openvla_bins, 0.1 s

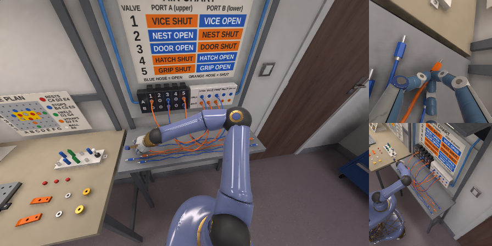R -273 142 717, -62 33 71, 7 -88 47, 1, tips 0 -7 146, 7 5 147, -8 6 147. Base. Head -10 41. Camera 617, 0 -75 -66

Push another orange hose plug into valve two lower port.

130 125 123 128 132 134 0 128 128 128 128 128 128 128 128 128 128 128 128 128 128
